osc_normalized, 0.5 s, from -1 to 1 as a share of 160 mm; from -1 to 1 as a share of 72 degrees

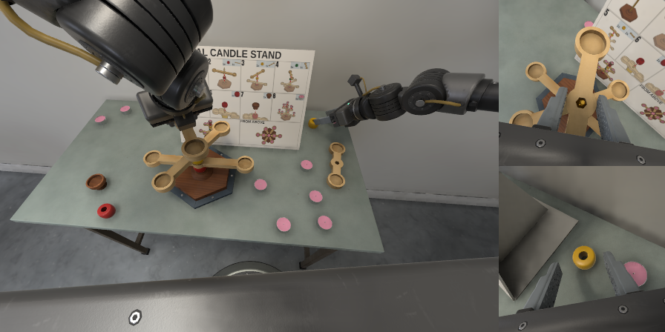R 636 -301 803, 56 42 -71, 60 -80 0, 58. L 460 123 979, 53 22 -82, 38 -92 0, 40. Base. Head -4 55. Camera 121 -4 1269, 57 -3 -82, -6 -100 0

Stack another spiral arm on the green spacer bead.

[0.110, 0.081, -0.210, 0.000, 0.000, 0.000, -0.05, 0.000, -0.001, -0.360, 0.000, 0.000, 0.000, 0.98, 0.000, 0.000, 0.000, 0.000, 0.000]
